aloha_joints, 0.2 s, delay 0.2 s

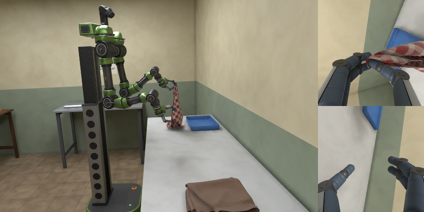R joints 20 -5 110 18 -92 -53, 538 -246 275, 72 51 -47, 39 27 88, 71, tips 0 -44 146, 12 44 146, -12 44 146. L joints -18 2 127 -16 -104 28, 582 171 436, 89 28 -36, -34 -12 -93, 0, tips 0 3 140, 12 -8 144, -12 -5 144. Torso joints 828. Base. Camera 496 -1918 709, -3 98 -21, 100 2 -4
[-0.307, 0.035, 2.219, -0.282, -1.812, 0.489, 0.00, 0.000, 0.003, 0.140, 0.012, -0.008, 0.144, -0.012, -0.005, 0.144, 0.354, -0.094, 1.921, 0.312, -1.601, -0.920, 0.56, 0.000, -0.044, 0.146, 0.012, 0.044, 0.146, -0.012, 0.044, 0.146, 0.828, 0.000, 0.000, 0.000]

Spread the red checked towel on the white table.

[-0.364, 0.131, 2.243, -0.338, -1.776, 0.388, 0.00, 0.000, -0.013, 0.131, 0.012, 0.009, 0.136, -0.012, 0.009, 0.136, 0.354, -0.094, 1.920, 0.312, -1.601, -0.920, 0.56, 0.000, -0.044, 0.146, 0.012, 0.043, 0.146, -0.012, 0.043, 0.146, 0.828, 0.000, 0.000, 0.000]
